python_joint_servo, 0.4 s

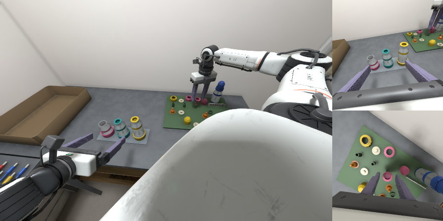R joints 87 94 -92 91 -90 84 -154, 346 -587 93, 0 0 -100, -49 -87 0, 56. L joints 79 35 -99 122 -151 42 -121, 458 -65 133, 48 -66 -57, -81 -59 0, 128. Torso joints 377. Base. Head -47 45. Camera 125 -59 528, 48 -51 -71, -73 -68 0
right.servo_j([1.515, 1.642, -1.612, 1.591, -1.568, 1.470, -2.686])
right.gripper.move(0.056)
left.servo_j([1.377, 0.609, -1.725, 2.136, -2.632, 0.739, -2.119])
left.gripper.move(0.128)
torso.move(0.377)
base.move(0.000, 0.000, 0.000)
head.move(-0.822, 0.793)

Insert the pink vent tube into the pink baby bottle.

right.servo_j([1.515, 1.642, -1.612, 1.592, -1.568, 1.469, -2.686])
right.gripper.move(0.034)
head.move(-0.820, 0.793)
